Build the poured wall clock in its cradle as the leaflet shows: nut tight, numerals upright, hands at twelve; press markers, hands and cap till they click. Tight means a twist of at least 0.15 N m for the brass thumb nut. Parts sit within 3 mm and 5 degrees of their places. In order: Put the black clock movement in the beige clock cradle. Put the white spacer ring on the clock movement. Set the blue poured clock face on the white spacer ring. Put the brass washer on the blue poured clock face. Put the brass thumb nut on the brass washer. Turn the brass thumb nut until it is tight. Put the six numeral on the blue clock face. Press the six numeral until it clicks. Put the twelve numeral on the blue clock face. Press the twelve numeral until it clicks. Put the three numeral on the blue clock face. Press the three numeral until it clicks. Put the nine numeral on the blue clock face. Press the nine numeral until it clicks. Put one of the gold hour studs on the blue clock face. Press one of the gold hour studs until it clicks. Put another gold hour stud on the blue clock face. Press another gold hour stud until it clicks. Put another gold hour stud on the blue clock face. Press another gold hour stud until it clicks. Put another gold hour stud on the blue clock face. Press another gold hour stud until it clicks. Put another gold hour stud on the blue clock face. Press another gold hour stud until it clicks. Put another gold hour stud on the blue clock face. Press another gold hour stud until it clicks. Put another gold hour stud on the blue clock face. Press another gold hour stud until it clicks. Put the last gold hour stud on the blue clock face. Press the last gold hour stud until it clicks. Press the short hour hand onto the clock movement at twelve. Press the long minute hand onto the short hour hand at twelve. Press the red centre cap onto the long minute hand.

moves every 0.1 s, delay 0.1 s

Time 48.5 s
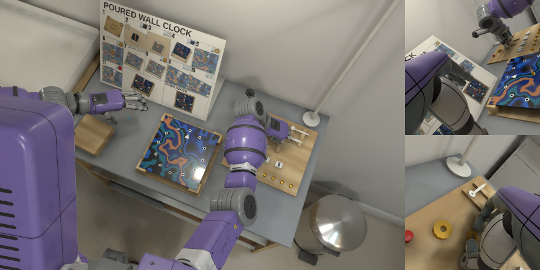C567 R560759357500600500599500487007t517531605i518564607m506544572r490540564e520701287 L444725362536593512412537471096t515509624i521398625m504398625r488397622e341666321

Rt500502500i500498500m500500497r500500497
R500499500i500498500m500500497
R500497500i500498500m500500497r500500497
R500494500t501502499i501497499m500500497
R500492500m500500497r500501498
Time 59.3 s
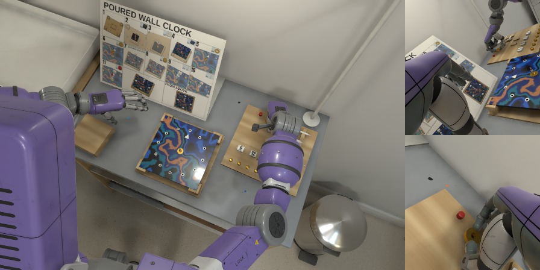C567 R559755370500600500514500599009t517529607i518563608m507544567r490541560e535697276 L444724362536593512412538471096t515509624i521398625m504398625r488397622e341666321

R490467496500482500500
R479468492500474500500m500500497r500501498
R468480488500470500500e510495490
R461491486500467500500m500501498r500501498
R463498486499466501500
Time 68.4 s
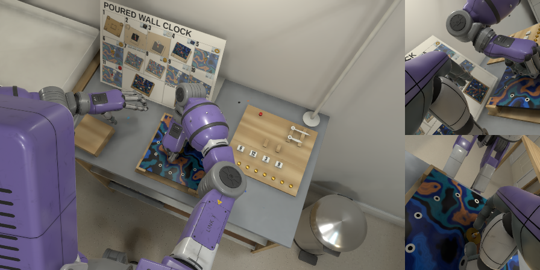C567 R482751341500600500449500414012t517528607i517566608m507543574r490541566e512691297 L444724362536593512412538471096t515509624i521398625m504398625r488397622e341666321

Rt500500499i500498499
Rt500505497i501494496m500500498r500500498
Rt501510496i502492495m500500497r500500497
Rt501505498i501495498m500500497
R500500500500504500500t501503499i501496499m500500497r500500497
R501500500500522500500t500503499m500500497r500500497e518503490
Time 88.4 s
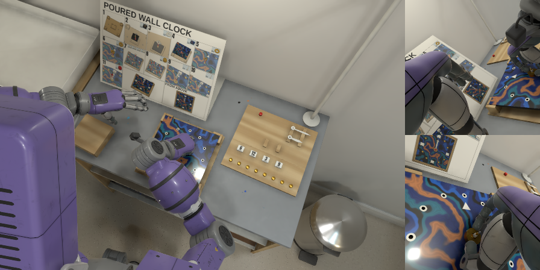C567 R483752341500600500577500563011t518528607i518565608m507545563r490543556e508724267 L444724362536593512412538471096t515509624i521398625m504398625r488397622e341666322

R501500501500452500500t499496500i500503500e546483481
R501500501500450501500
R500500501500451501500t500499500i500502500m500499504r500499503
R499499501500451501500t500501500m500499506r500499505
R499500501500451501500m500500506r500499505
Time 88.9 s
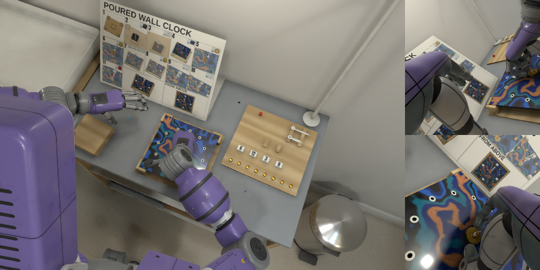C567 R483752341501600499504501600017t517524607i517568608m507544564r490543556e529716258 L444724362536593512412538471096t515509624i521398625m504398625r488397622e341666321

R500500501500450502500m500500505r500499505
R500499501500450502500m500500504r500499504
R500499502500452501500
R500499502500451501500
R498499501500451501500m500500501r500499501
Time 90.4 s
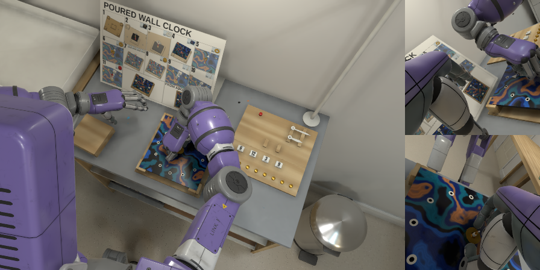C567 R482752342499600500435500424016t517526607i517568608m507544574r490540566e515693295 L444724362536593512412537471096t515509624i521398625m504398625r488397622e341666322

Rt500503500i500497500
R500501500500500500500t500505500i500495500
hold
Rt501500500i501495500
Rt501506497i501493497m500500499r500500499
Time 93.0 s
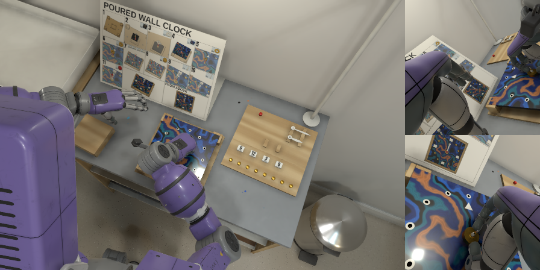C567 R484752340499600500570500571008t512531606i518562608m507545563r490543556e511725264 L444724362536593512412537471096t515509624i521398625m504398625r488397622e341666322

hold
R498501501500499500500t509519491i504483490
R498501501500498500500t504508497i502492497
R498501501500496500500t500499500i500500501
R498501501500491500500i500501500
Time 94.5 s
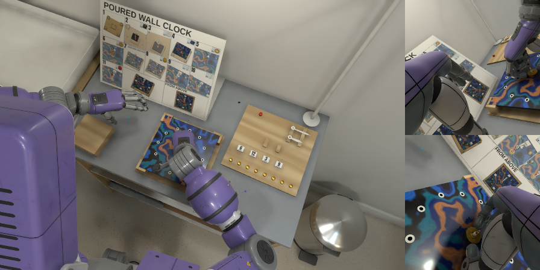C567 R483752341500600500491500600015t515526606i517569608m507543569r490542561e531715257 L444724362536593512412538471096t515509624i521398625m504398625r488397622e341666321

Rr500499504
hold
Rt500501499i500496498
Rt501509495i502488494m500500498r500500498
Rt502517491i504482489m500500497r500500497
Rt502520490i504481489m500500497
R500500500500503500500t502522489i504479488m500500497r500500497
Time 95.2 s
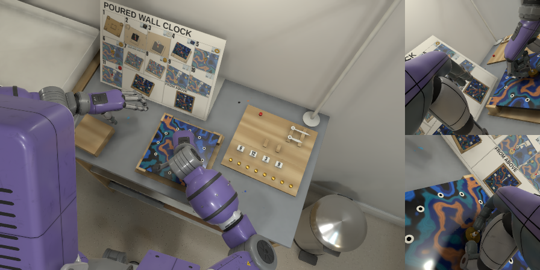C567 R483752341500600500491500600010t517529606i518564607m507544572r490540564e531715257 L444724362536593512412537471096t515509624i521398625m504398625r488397622e341666322

R500500500500516500500m500500497r500500497
R500501499500530500500m500500497
R499501499500537500500t504522488m500500497r500500497e471517508
R500501499500539500500
R500501499500539499500m500500497r500501497
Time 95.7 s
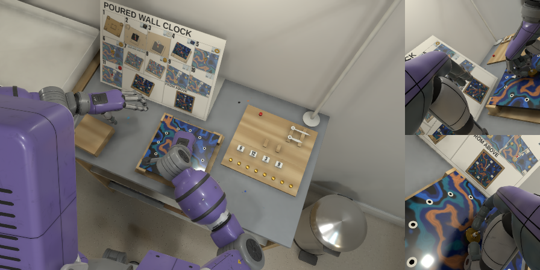C567 R483752341499600500528500596009t512530606i520563608m507544568r490540560e523720259 L444724362536593512412537471096t515509624i521398625m504398625r488397622e341666321

R499501499499538499500
R499501499499524499500t511521488m500500497
Rm500501498r500501499
hold
R500501499500501500500
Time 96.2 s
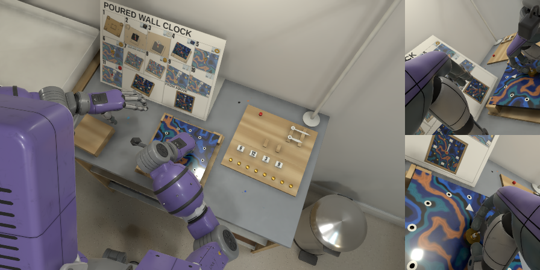C567 R483752341500600500570500572008t509531606i520563608m507544564r490541557e509725264 L444725362536593512412537471096t515509624i521398625m504398625r488397622e341666322

R500501499500500500500t510517492i501483490r500501499
R500501499500494500500t504506498i500494498r500501500
R500501499500488500500t500499500i501500500r500499500e514496496
R500501499500491500500t500498500i501501500r500499501
R500501500500496500500t499497500i500502499
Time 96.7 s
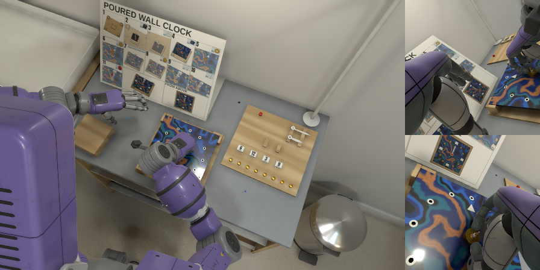C567 R483752341500600500563500578008t510531607i520563608m507545563r490542556e512724263 L444725362536593512412538471096t515509624i521398625m504398625r488397622e341666322

R500499500t499497500i500503500
R500496500t500494500i499506500m500499502r500500501
R500494500t504496500i498505500m500499505r500499505
R500494501t506497500m500498507r500499505
R500496501t506499500i498501500m500499507r500499506
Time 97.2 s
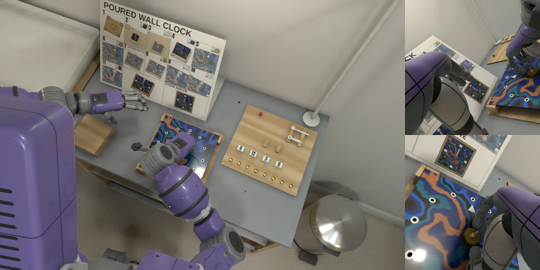C567 R483751341500600500560500580017t510525607i519570608m507544565r490541558e514723263 L444724362536593512412538471096t515509624i521398625m504398625r488397622e341666321

Rm500500506r500500505
Rt502500500i499500500
Rr500500502
R500499500t501502500i500498500
R500492500t501503499i500497499
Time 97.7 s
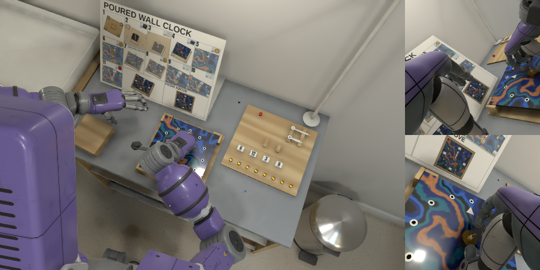C567 R483750341500600500560500580018t516524607i517570608m507543574r490540566e514723264 L444724362536593512412538471096t515509624i521398625m504398625r488397622e341666321

R503484500t501502500i500498500
R518484501500498500500t500503499i500497499
R535488503499496500500t500500501i500500501
R547493504499494500500t500499500i500501500
R549497504500494501500i500501500e534485483
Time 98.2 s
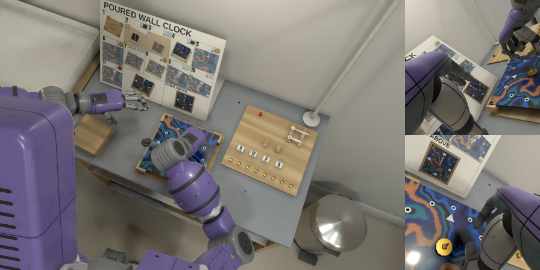C567 R493743342500600499557501582013t517527606i517567608m507543574r490540566e519721263 L444724362536593512412538471096t515509624i521398625m504398625r488397622e341666321

R552500504500494501500e533483482
R552500505500494500500e529483483
R551500505500494500500
R550502504500495500500
R543509503500496500500
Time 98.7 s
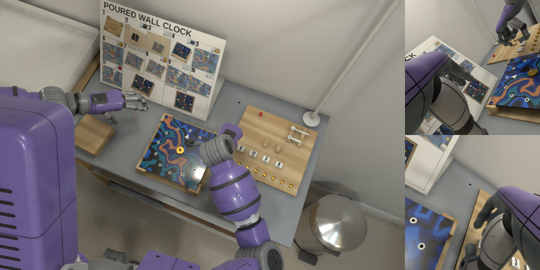C567 R521743344499600499547502588015t517526606i517568608m507543574r490540566e535712255 L444724362536593512412538471096t515509624i521398625m504398625r488397622e341666321

R533518503500497500500
R519523502500497500500
R509523500
R503515499
R500505500
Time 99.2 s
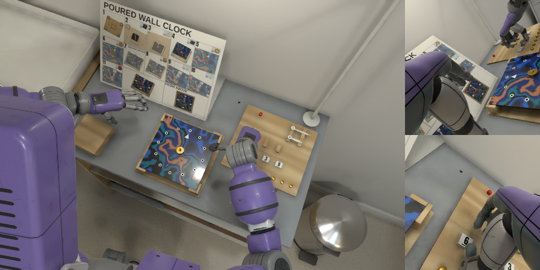C567 R534753345499600498542502591015t517526606i517568608m507543574r490540566e539710250 L444725362536593512412537471096t515509624i521398625m504398625r488397622e341666321

hold
hold
R500506500
R500512500
R500512500
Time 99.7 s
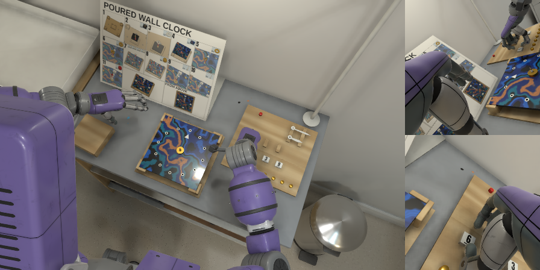C567 R534755345499600498542502591015t517526606i517568608m507543574r490540566e538711249 L444724362536593512412538471096t515509624i521398625m504398625r488397622e341666322

R500508500
hold
R500501500
hold
hold
Rt500503500i500497500
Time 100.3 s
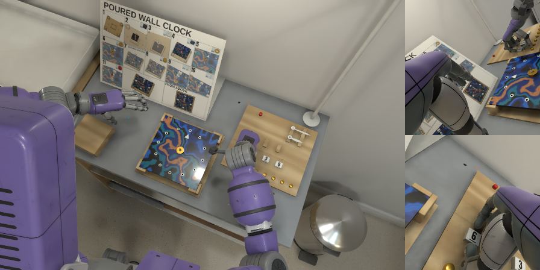C567 R534758345499600498542502591015t517526606i517568608m507543574r490540566e537712249 L444724362536593512412538471096t515509624i521398625m504398625r488397622e341666322

Rt500505500i500495500
hold
Ri501495500
Rt500498500i500495500
Rt500497500i500495500
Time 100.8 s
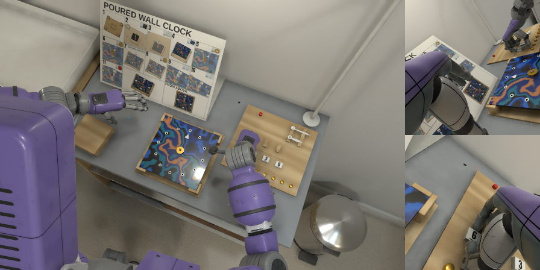C567 R534758345499600498542502591008t517530606i518562608m507543574r490540566e537712249 L444724362536593512412538471096t515509624i521398625m504398625r488397622e341666322

Rt500500499i500499499
Rt501504499i501498498m500500499r500500499
Rt501508498i501495497m500500497r500500497
Rt501507498i501494497
R500499500t500507497i501492496m500500497r500500497
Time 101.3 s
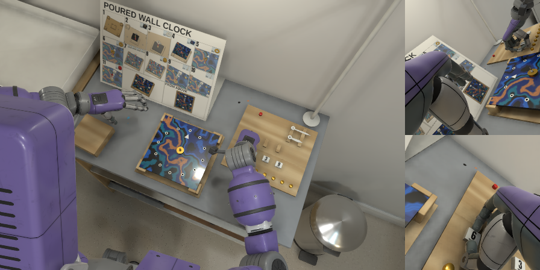C567 R534758345499600498542502591007t518530606i518560607m507543572r490540564e537712249 L444724362536593512412538471096t515509624i521398625m504398625r488397622e341666322

R500496500m500500497r500500497
R500492500t500507497i502491496m500500497
R500488500m500500497r500500497
R499483500
R493473498500499500500m500500497r500501497
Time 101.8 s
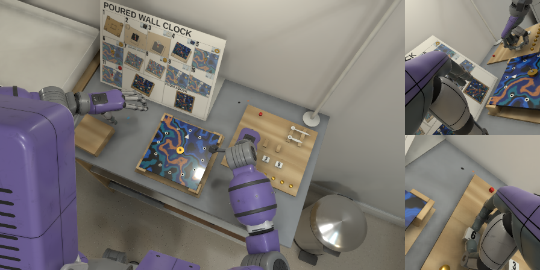C567 R534754345499600498542502591006t518531607i519561608m507543567r490540560e538711249 L444724362536593512412538471096t515509624i521398625m504398625r488397622e341666322

R485466494e507491503
R472472489e503496501
R459486484m500501498r500501498
R451495481499499500500
R449498481
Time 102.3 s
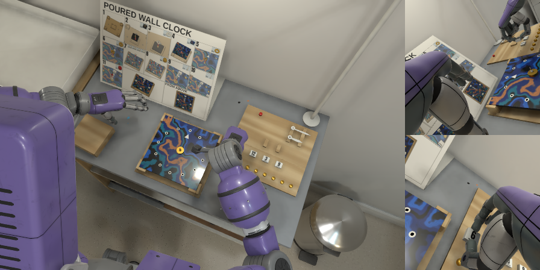C567 R519741339500600499541501591006t518531607i519561608m507544564r490542556e539710250 L444724362536593512412538471096t515509624i521398625m504398625r488397622e341666321

R448500480
R449500480500499501500
R450500481
R449501481499499500500e477515511
R453504482e477514510
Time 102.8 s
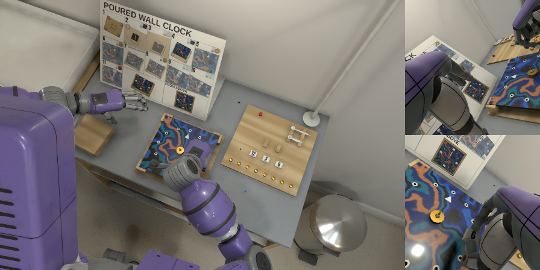C567 R491741329499600499540501592006t518531607i519561608m507544563r490542556e529718252 L444724362536593512412537471096t515509624i521398625m504398625r488397622e341666322

R458509484e477514506
R471517489
R486522495500499500500
R495516498
hold
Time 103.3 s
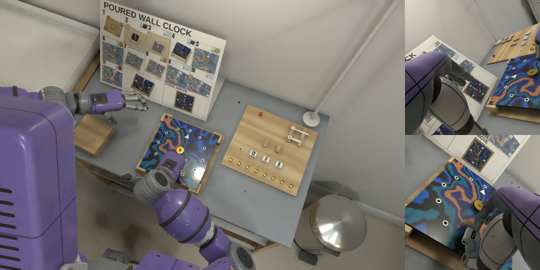C567 R475749323500600498539502592006t518531607i519561608m507544563r490542556e519725253 L444724362536593512412537471096t515509624i521398625m504398625r488397622e341666322

hold
hold
R500501500
R501503500
R501505500
R500506500
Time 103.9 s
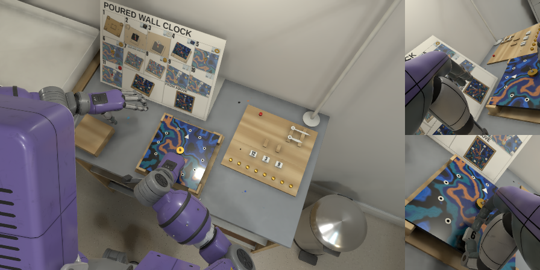C567 R475750323499600499539502592006t518531607i519561608m507544563r490542556e519725252 L444724362536593512412538471096t515509624i521398625m504398625r488397622e341666321

R500506500
R500505500
R500503500
hold
R500503500
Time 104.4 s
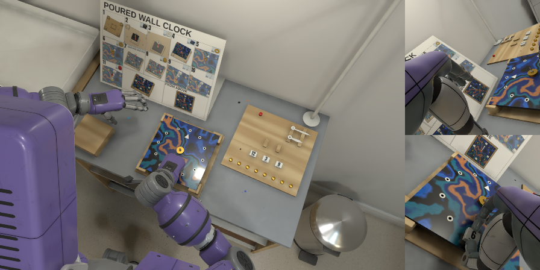C567 R475752323499600499539501592006t518531606i519561608m507544563r490542556e519725251 L444724362536593512412538471096t515509624i521398625m504398625r488397622e341666321

hold
Rt500505498i501493497r500501500
R500502500t500502499i500498499
R500501500t500499500i500501500r500499500
R500499500t500498500i500501500r500499500
R500498500t500497500i500502500
R500495500t500497501i500502500
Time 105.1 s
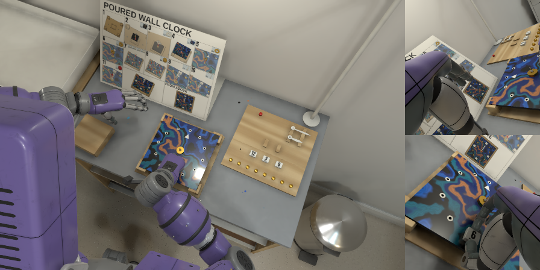C567 R475752323499600498539502592009t518530606i519562608m507544563r490542556e519725251 L444724362536593512412537471096t515509624i521398625m504398625r488397622e341666322

R501494501t500498500i500502500
R503496508t500501500i499502500m500499504r500499504
R505498514t500501500m500500506r500499505
R503500510t500501500m500500506r500499505
R501502504m499500506r500499506
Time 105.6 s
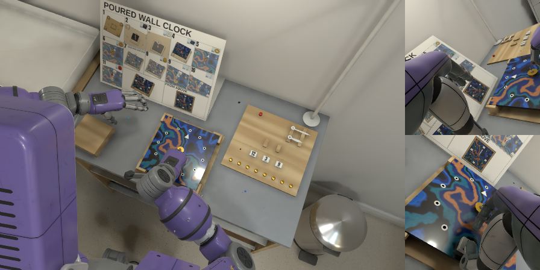C567 R477750326499600498539502592011t518529607i518565608m507544568r490541560e519725253 L444724362536593512412537471096t515509624i521398625m504398625r488397622e341666321

R500503500m499499505r500499505
R500503499r500500504
Rm500500502
R501502500
hold
hold
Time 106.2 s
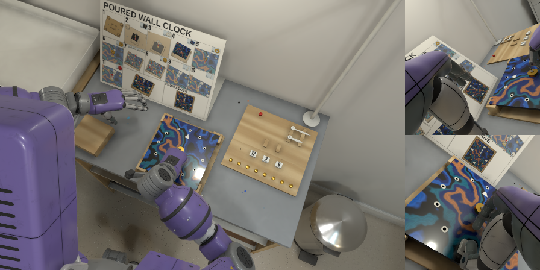C567 R477750327499600499539502592010t518529606i518565608m506543574r490540566e519725253 L444724362536593512412538471096t515509624i521398625m504398625r488397622e341666321

R501504500
R500506500
R500509499t500499501
R500511499
R501512500t500498503
R501512500
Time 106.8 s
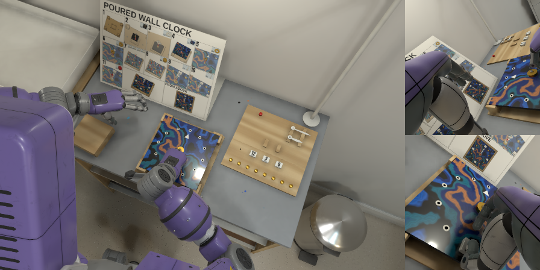C567 R476751326499600499539501592009t517530604i518565608m506543574r490540566e519725253 L444724361536593512412538471096t515509624i521398625m504398625r488397622e341666321

R502512500
R502512500t501497504
Rt502496505
Rt502496506
R502511500t502492507i500503499
R502505501t502491508
R502498500t502490508e503497502
R501495499
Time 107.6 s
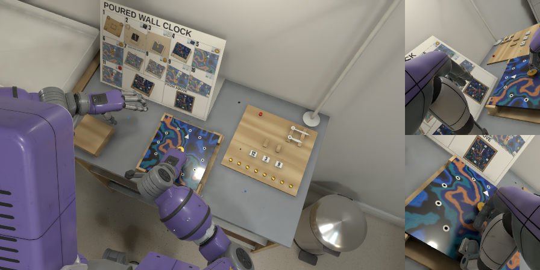C567 R477751327499600498539502592012t517528605i518567607m506543574r490540566e519725253 L444724361536593512412538471096t515509624i521398625m504398625r488397622e341666322

R502493499t501492504
R511485501
R524478505t499502498
R537484508500501500500t499505496
R546494510t499506496
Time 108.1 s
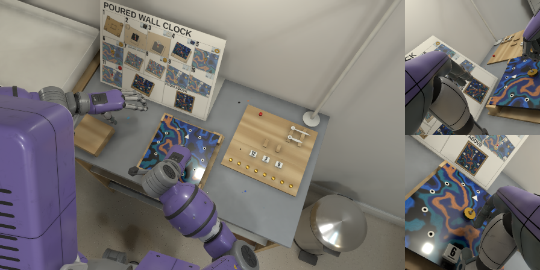C567 R482744328499600499539502592021t518520611i518568607m506543574r490540566e523722255 L444724362536593512412538471096t515509624i521398625m504398625r488397622e341666321

R549500510
R551500510500501500500e527482486
R550500510e525481488
R549500511
R549500510500501500500
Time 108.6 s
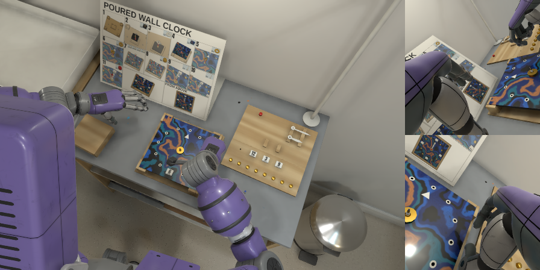C567 R508743333499600498540502591015t517526607i518568607m506543574r490540566e536713248 L444724362536593512412538471096t515509624i521398625m504398625r488397622e341666321

R550500510
R549501510
R548503510
R539510508501501500500
R531517506
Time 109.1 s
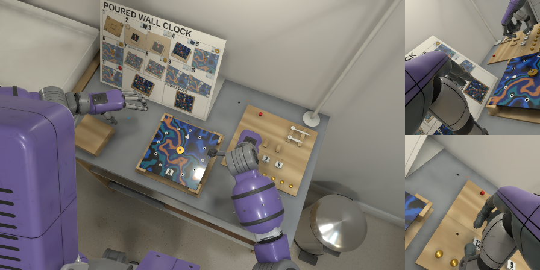C567 R534743339499600498541503591015t517526607i518568607m506543574r490540566e544706245 L444724362536593512412538471096t515509624i521398625m504398625r488397622e341666321

R517523503
R508523502
R502515501
R500506500
hold
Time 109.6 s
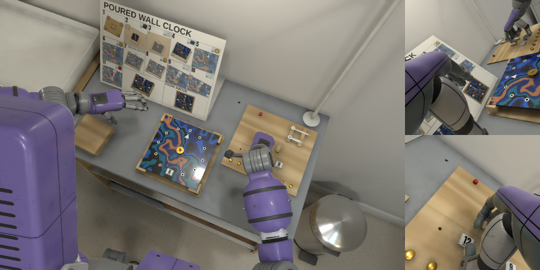C567 R544753341499600498542502591015t517526607i518568607m506543574r490540566e543707244 L444724362536593512412537471096t515509624i521398625m504398625r488397622e341666321

hold
R500506499
R500512499
R500512500
R500508500
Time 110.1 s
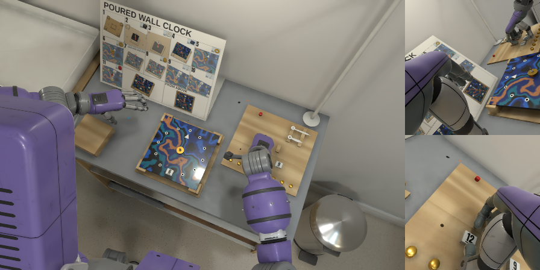C567 R544756340499600498542502591015t517526607i518568607m506543574r490540566e542708244 L444724362536593512412538471096t515509624i521398625m504398625r488397622e341666321

hold
R500501500
hold
hold
Rt500502499i500495500
hold
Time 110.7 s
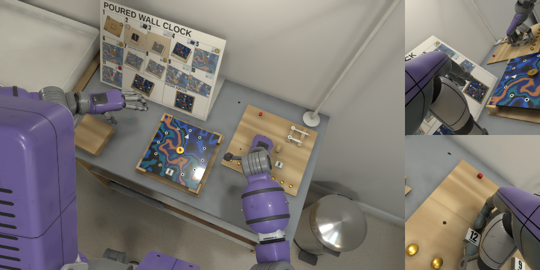C567 R544758340499600498542502591015t517526607i518568607m506543574r490540566e542708244 L444724362536593512412538471096t515509624i521398625m504398625r488397622e341666322

Rt500503500
Rt500503500i500495500
Rt500503500
Rt500503500i500495500
Rt500499500i500499500
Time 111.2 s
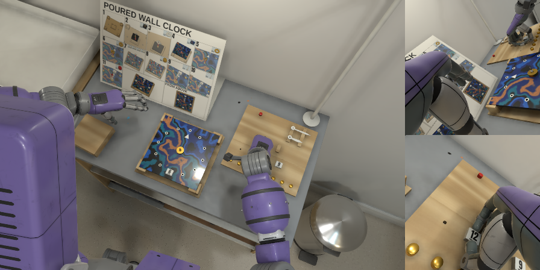C567 R544758340499600499542502591008t517530606i518561608m506543574r490540566e542708243 L444724362536593512412538471096t515509624i521398625m504398625r488397622e341666322

Rt501502498i501497498m500500499r500500499
Rt501505497i501495497m500500497r500500497
Rt501507497i501493496
R500498500m500500497r500500497
R500494500t500507497i502492496m500500497r500500497
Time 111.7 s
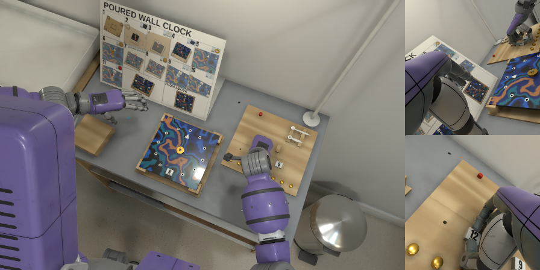C567 R544758340499600499542502591006t518531606i518561608m506543571r490540563e542708243 L444724362536593512412538471096t515509624i521398625m504398625r488397622e341666322

R500490500m500500497
R500486500m500500497r500500497
R495480502
R486473506m500500497r500501497e503493510
R473476510
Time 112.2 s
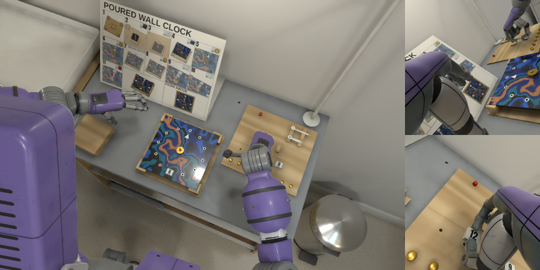C567 R542750341499600499542501591006t518531606i519561608m506543567r490541559e543707244 L444724362536593512412537471096t515509624i521398625m504398625r488397622e341666322

R461488514499499500500m500500497r500501498
R453497517
R451499518m500501498r500501499
R451500518500499500500
R450500519
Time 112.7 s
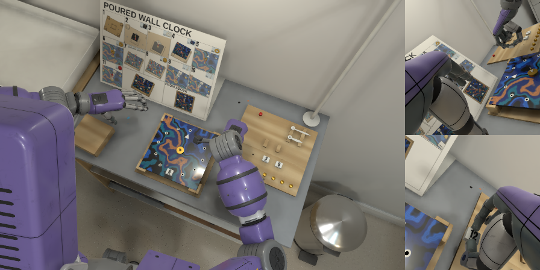C567 R519745349499600498541502591006t518531606i519561608m506544563r490542556e536710256 L444724362536593512412537471096t515509624i521398625m504398625r488397622e341666322

R452501518
R451500518500499500500e473506528
R456504516e475504524
R466511512e479505515
R479513507
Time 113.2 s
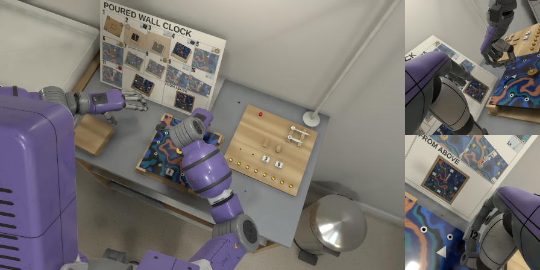C567 R495746358499600498540502592006t518531606i519561608m506544563r490542556e521715271 L444724362536593512412537471096t515509624i521398625m504398625r488397622e341666322

R492507502
hold
hold
hold
R501501500500499500500
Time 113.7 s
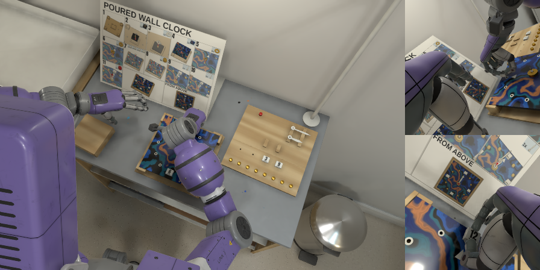C567 R491749359499600498540502592006t518531606i519561608m506544563r490542556e518716273 L444724362536593512412538471096t515509624i521398625m504398625r488397622e341666322

R501503500
R501504500
R500504500
R500504500
R500505500
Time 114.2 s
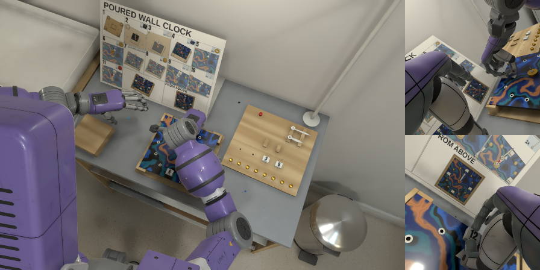C567 R491751359499600498539502592006t518531606i519561608m506544563r490542556e518716272 L444724362536593512412538471096t515509624i521398625m504398625r488397622e341666321

R500505500
R500505500
R500503500
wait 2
R500502500t500503498i500495498
R500501500t500500501i500499500
